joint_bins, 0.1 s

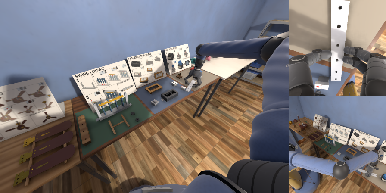R joints 111 53 -132 68 -72 20 -115, 839 -683 7, 0 0 -100, -77 -63 0, 31, tips 0 -28 158, 15 25 160, -15 25 159. Torso joints 566. Base. Camera 138 -27 589, 73 -17 -66, -23 -97 0

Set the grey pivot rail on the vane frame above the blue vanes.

129 128 128 129 127 128 128 26 128 128 128 128 128 128 128 128 128 128 128 128 128
